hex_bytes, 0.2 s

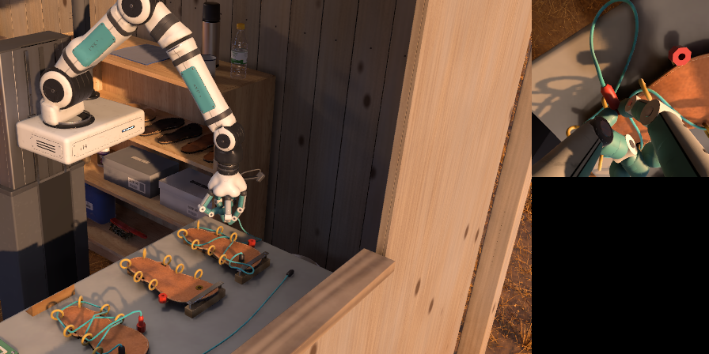R -53 893 1597, 1 100 1, -50 1 -87, 37, tips 0 25 106, 10 -3 148, 16 22 108, -16 22 108, -8 -6 147. Base. Camera 975, 3 43 90, 100 -7 0

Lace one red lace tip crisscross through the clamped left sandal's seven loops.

74F9128398057FA9DFC50800800800800800800800800800800800800800800800800800800
